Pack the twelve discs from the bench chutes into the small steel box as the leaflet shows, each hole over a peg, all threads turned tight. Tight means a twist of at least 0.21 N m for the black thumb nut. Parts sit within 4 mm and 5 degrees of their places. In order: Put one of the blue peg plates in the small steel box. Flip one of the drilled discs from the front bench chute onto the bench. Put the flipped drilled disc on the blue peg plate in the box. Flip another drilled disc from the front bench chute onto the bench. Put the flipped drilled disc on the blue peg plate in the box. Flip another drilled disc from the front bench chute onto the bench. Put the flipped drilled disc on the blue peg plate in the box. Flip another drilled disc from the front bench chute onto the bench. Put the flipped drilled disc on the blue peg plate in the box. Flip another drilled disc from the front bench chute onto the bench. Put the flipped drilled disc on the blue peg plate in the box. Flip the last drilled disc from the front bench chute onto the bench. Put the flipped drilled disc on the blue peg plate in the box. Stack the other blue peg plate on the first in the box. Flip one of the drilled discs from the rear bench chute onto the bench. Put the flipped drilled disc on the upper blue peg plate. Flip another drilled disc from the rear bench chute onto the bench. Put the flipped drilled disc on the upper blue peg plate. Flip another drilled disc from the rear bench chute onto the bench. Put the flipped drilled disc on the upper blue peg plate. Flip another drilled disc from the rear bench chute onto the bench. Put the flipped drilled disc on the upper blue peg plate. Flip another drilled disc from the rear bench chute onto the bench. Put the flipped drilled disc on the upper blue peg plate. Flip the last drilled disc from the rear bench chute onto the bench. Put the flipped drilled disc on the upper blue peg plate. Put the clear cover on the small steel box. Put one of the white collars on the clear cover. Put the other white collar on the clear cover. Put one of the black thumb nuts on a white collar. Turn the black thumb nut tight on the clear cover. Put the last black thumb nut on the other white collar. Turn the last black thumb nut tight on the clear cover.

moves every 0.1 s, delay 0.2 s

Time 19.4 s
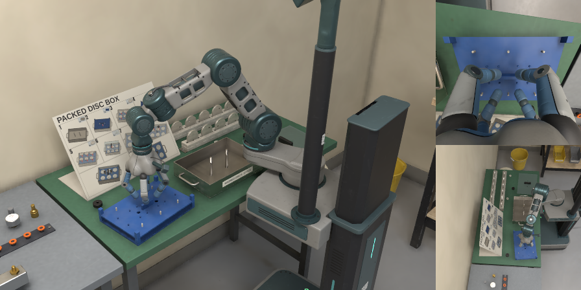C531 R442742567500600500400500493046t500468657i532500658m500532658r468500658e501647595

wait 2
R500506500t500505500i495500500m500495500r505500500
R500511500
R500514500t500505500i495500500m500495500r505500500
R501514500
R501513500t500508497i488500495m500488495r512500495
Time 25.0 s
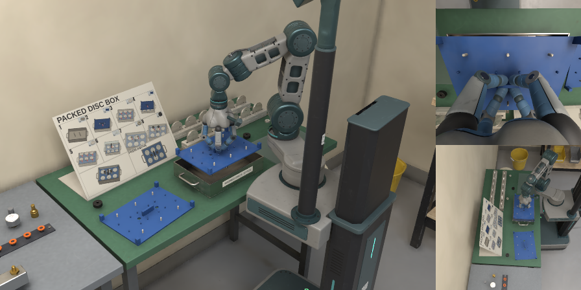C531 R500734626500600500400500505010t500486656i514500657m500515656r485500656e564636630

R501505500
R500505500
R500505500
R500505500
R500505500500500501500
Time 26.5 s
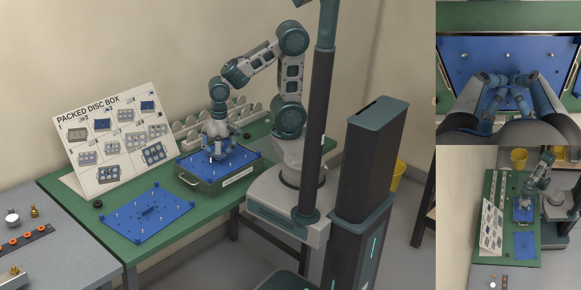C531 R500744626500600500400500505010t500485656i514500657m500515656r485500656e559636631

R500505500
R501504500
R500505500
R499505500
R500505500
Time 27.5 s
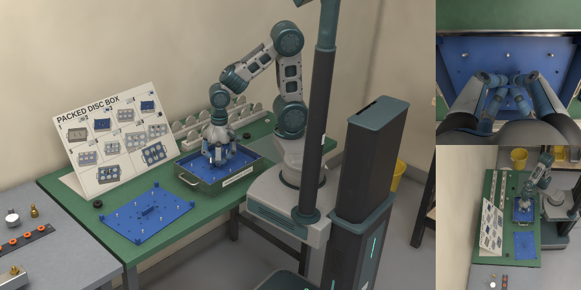C531 R500750626500600500400500504010t500485656i514500657m500515656r485500656e554636631

R500505500
R500505500e497504501
R500505500e498504501
R501505500e497503500
R500505500e497502500
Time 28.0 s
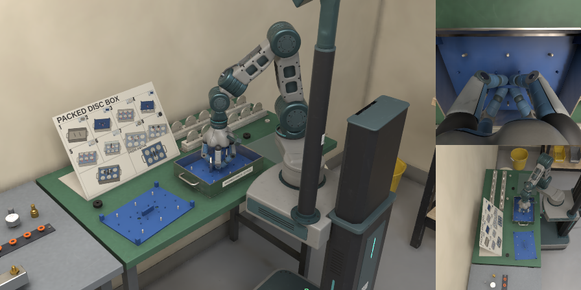C531 R500753626500600500400500505010t500485656i514500657m500515656r485500656e552637631

R500505500e497502500
hold
R500499500
hold
hold
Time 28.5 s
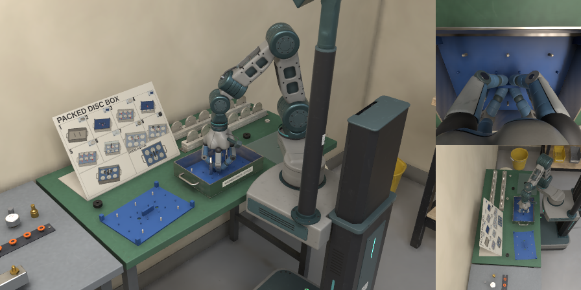C531 R500755626499600500400499505010t500486656i514500657m500515656r485500656e550638631

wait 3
R500500500t500512493i478500486m499478486r522500486
Rt500505498i491500496m500491496r509500496
Rt500499500i501500500m500501500r499500500
Rt500497500i503500500m500503500r497500500
Rt500495500i504500500m500504500r496500500
Ri504500500m500504500r496500500
hold
Ri503500500
Rt500499500m500502500r498500500
Rt500498500i502500500
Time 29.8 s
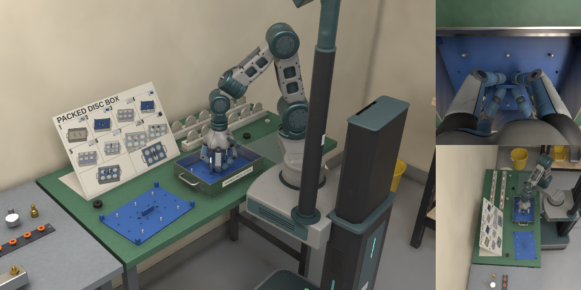C531 R500755626499600500400499505022t500479657i521500657m500521657r479500657e551638631

R500499500t500498501
R500492500i501500500m500501500r499500500
R500482500
R500469501
R499459503
R493459513
R486466525
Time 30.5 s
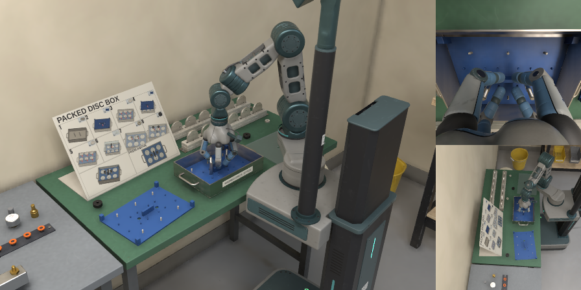C531 R500745627499600500400499504026t500477658i523500657m500522657r478500657e560636631

R480482537
R476496544
R475504547
R474505547
R475505547501500500500
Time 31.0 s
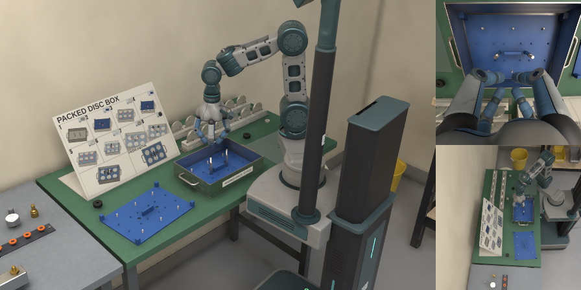C531 R493734641500600500400500504026t500477658i523500657m500523657r478500657e557637633

R475505547
R476505545
R478505541
R483506531
R489506520
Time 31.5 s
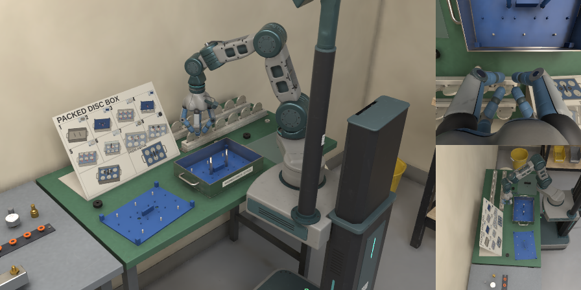C531 R480736665500600500400500504026t500477658i523500657m500523657r478500657e541641641

R494504510
hold
hold
R500500499500499500500
hold
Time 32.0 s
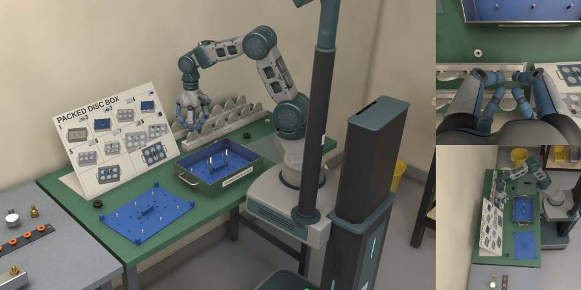C531 R474738675500600500400500505026t500477658i523500657m500523657r477500657e534645646

R500500500500500500500
hold
hold
R501507500t500499500i501500500m500501500r499500500
R501515501
R501518501
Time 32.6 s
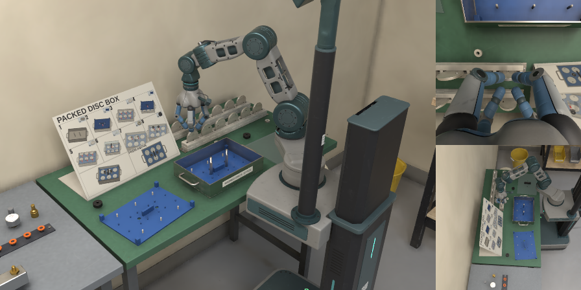C531 R474739674500600500400500504027t500477658i523500657m500523657r477500657e534645646

R500515500
R501509500
R500503500
R500500500
hold
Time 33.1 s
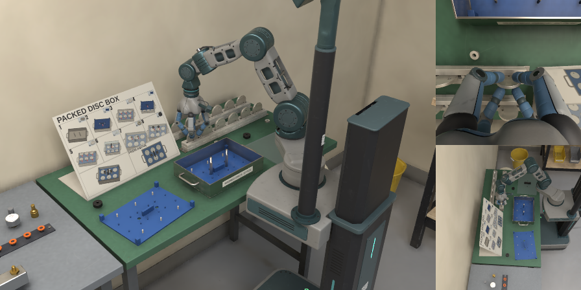C531 R475746675500600500400500504028t500476658i524500657m500523657r477500657e532646647

Rt500505500i495500500m500496500r504500500
hold
Rt500505500i495500500m500496500r504500500
Rt500505500i495500500m500496500r504500500
Rt500505500i495500500m500496500r504500500
Rt500505500i495500500m500496500r504500500
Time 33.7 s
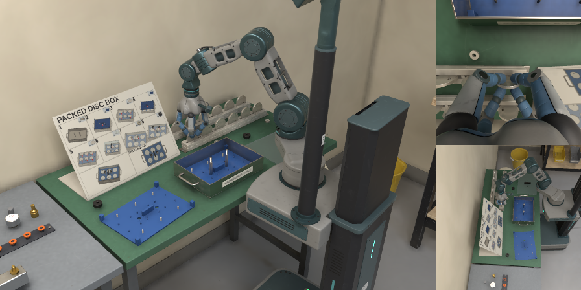C531 R475746675500600500400500504019t500482658i519500657m500519657r481500657e532646647

Rt500501500i495500500m500498500r499500500
Rt500504497i494500497m500494497r506500497
Rt500509495i488500493m500487493r513500493
Rt500512493i483500489m500482490r519500490
R500498500
R500489500t500510495i485500491r516500491
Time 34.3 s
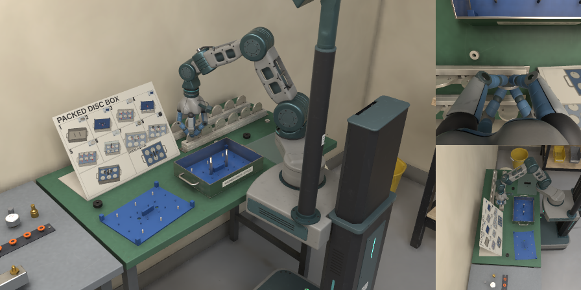C531 R475746675500600500400500504010t500487657i513500657m500516657r484500657e532646647

R502479501
R512469504501501501500
R524465509503501503500
R538474514506500506500
R549488517508500507500
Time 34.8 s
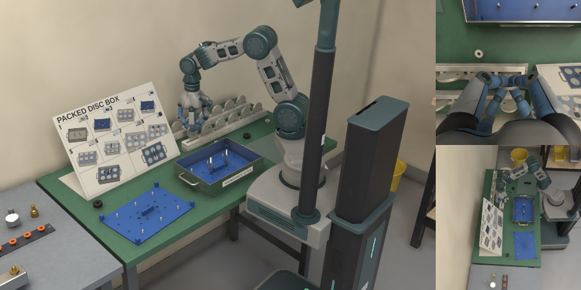C531 R476738675499600501400499504009t500487656i513500656m500515656r485500656e536644646

R554497519508500507500
R554499520508500507500e555493489
R554500520508500507500
R555500520508500507500
R554500519508500507500
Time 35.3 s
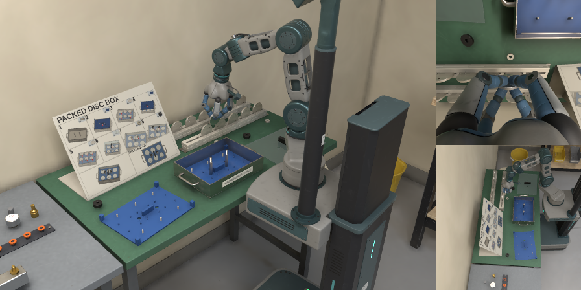C531 R500731685487598514401486504009t500487656i513500656m500515656r485500656e564637639

R553500519509500508500
R554500519509500508500
R552502519508500507500
R542507516506500506500
R531513512505500504500
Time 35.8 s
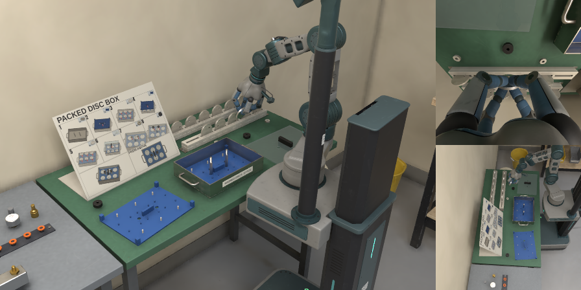C531 R529731696473592529404472500009t500487656i513500656m500515656r485500656e587636629

R520516507503500502500
R512518504502501502500
R506519502e501503512
R503520501e500504514
R501520500e497505514
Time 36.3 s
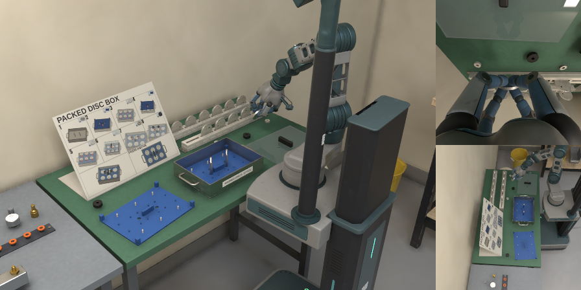C531 R544738701467587536406465498009t500487656i513500656m500515656r485500656e593636628

R500521500t500509495i485501491m499484490r516501491
R500520500i485501491m499484490r516501491
R500516499i485501491m499484491r516501491
R500510499i485501491m499484491r516501491
Ri485501491m499484491r516501491e501503501
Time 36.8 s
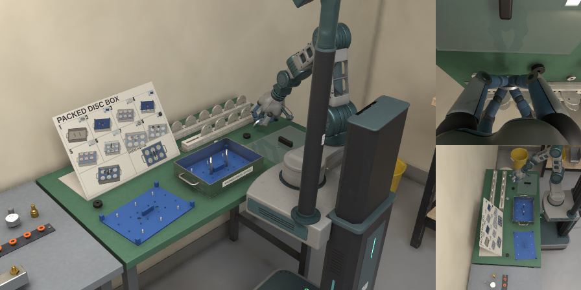C531 R544749702466587537406465498009t500487656i513500656m500515656r485500656e590639637

Ri485501491m499484491r516501491
Ri485501491m498484491r516501491
Ri485501491m498484491r516501491
Ri485501491m498484491r516501491
Ri485501491m498484491r516501491
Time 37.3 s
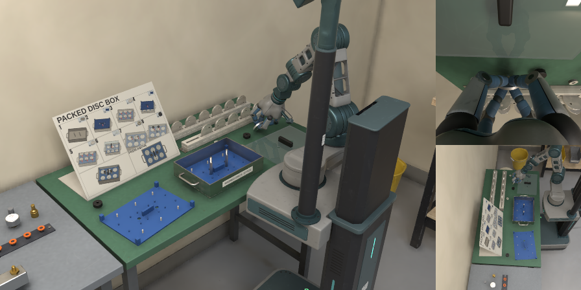C531 R544751702467587537406465498009t500487656i513500656m500515656r485500656e590639638

R499500501498500498500t500504498i492500496m499492496r508500496
R497502503495500495500t500500501i500500501m500501500r499500500
R496503504492500493500t500498500i502500500m500502500r498500500
R496503504491500492500t500496500i504500500m500504500r496500500
R496504504491500492500t500488499i512500499m500511500r489500500
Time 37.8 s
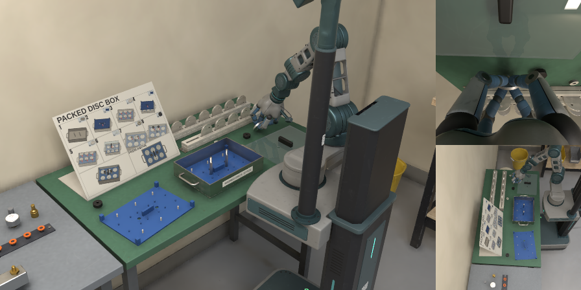C531 R544751702469589534405468499011t500486657i514500657m500516656r484500656e589640639

R496504504491500492500t500474499i526500499m500526500r474500500
R496504505491500492500t500476500i524500500m500523501r478500501
R496504505491500491500t500487501i515500501m500513501r487500501
R496504504491500491500i505500501
R495504504491500492500
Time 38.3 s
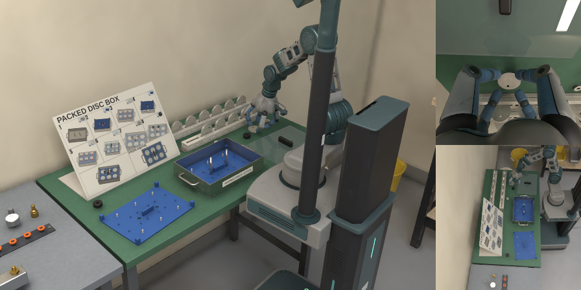C531 R542754704484597517401483503061t500460657i538500657m500540657r461500657e580642648

R496504504492500492500
R497504504492500492500
R497502503494500494500
hold
R500500500
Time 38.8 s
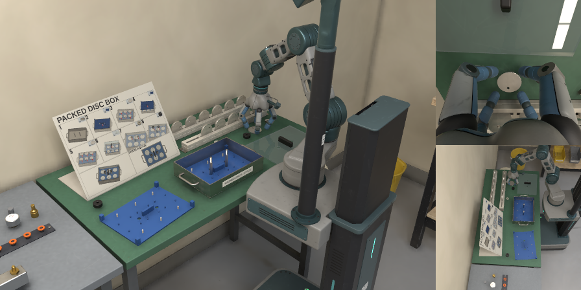C531 R541756706499600501400499505063t500459657i541500658m500541657r459500658e571646657

hold
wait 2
R500500500
hold
hold
R498502501499496500500t500505500i495500500m500495500r506500500
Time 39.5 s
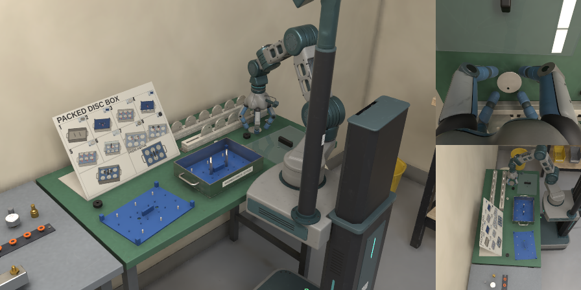C531 R541756706500600500400500505063t500459657i541500658m500541657r459500658e571646657

R496504502499492500500
R496505502t500501500i499500500m500498500r502500500
R498505501500497500500t500504499i494500498m500494498r506500498
Rt500501500i499500500m500499500r501500500
R500501500t500505499i492500498m500493498r508500498
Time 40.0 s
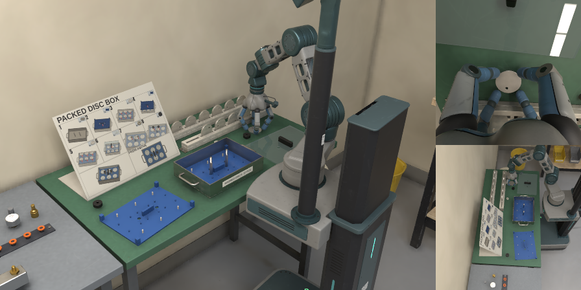C531 R539758706500600499400500497054t500463657i537500657m500536657r464500657e569648659

Rt500504499m500494498r507500498
Rt500505499i493500498m500493498r507500498
R500501500i495500499r506500499
Rt500503499i495500499m500496499r505500499
Rt500504499i495500499m500495499r506500499
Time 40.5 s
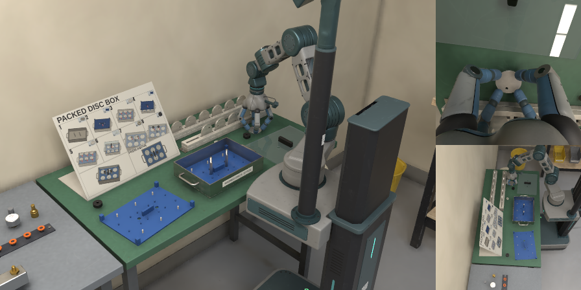C531 R539758706500600499400500497042t500469656i530500656m500529655r471500656e569648659

Rt500504499i493500498m500494499r506500498
R500501500t500504499i492500498m500493498r507500498
hold
R500500500i492500497
hold
R500498500
R500490500
R499479500
R498466498
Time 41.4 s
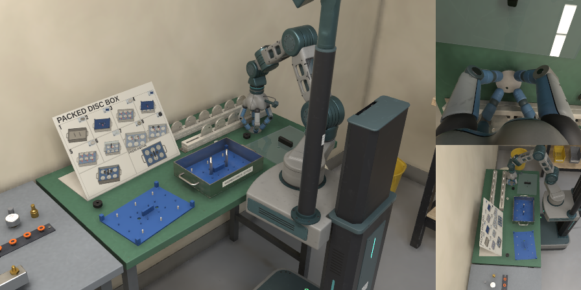C531 R539756706500600499400500497037t500472656i529500656m500528656r473500656e570647658

R495458493
R487463480500498501500
R479475467500497501500
R473487458500497501500
R471495455500497502500
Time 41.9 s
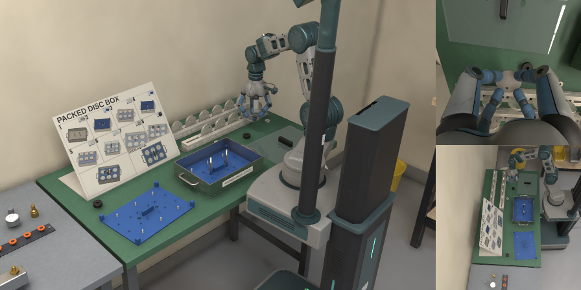C531 R534739699499600500400499495037t500472656i529500656m500528656r473500656e574640647

R471499454499496502500
R471500454499496502500
R470500454499496502500
R470500454500496502500
R471500454500497502500
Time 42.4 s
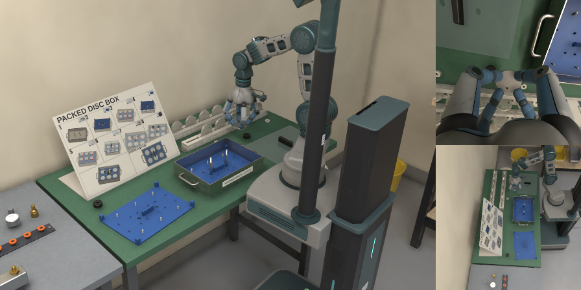C531 R519737675495600500401496488037t500472656i529500656m500528656r473500656e573637638

R471500454500497502500
R471500454499496502500
R471500454499496502500
R471502455500496502500
R474506458500497502500
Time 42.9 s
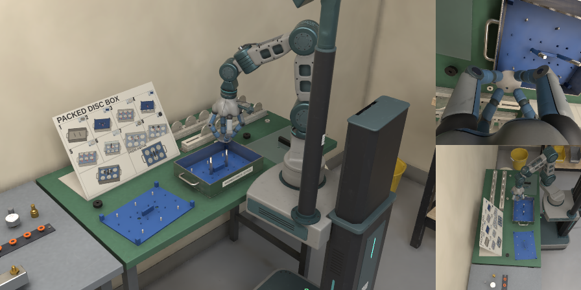C531 R505737653493600500402493483037t500472656i529500656m500528656r473500656e570636634

R480514467499497502500e480504498
R486521478
R492523489
R497520495
R500512499
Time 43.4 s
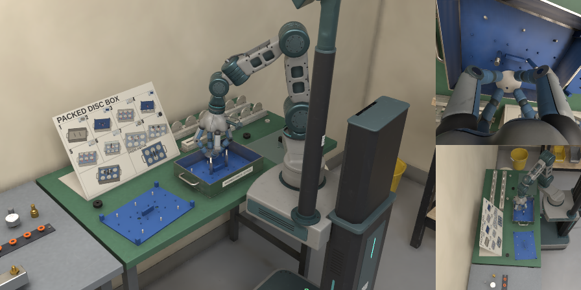C531 R494744635490600500403490478037t500472656i529500656m500528656r473500656e560638633

hold
hold
hold
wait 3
R500500500501500501500
R500501500502499503500
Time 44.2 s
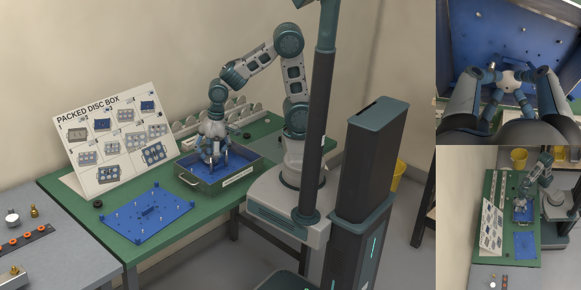C531 R493749635490599500403490478037t500472656i529500656m500528656r473500656e556638633

R500503500502499503500
R500504501
R500506500
R500506500
R500506500
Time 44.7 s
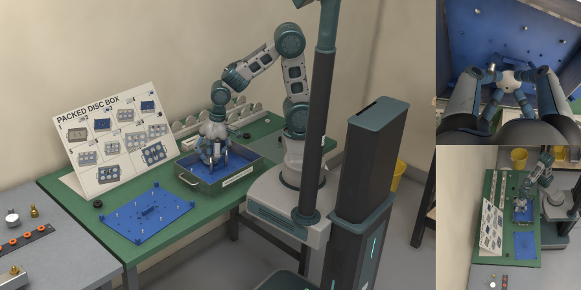C531 R493750635487599502403487477037t500472656i529500656m500528656r473500656e557638632

R500505500
R500506500
R500505500
hold
hold
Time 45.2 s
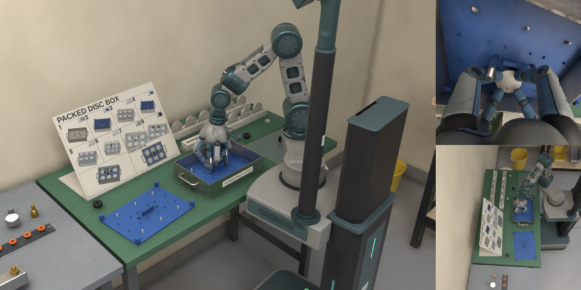C531 R493753635487599502403488477037t500472656i529500656m500528656r473500656e554639632

Ri493500497
Rt500501500i496500499m500497499r503500499
Rt500497501i501500501m500502501r498500501
Rt500496502i504500502m500504502r495500502
Rt500495502m500505502r494500502
Rt500495502m500503501r494500502
R500497500t500495502r494500501
R500488500t500494502r494500501
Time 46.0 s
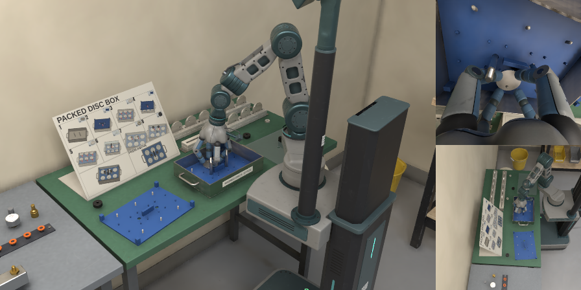C531 R493753635487599502403487477041t500471656i531500657m500531657r471500657e554639632

R500476502500501500500r494500501
R499463507t500500499r499500500
R498460518499503498500t500502499r502500500
R496471535499505497500
R495486549499507496500
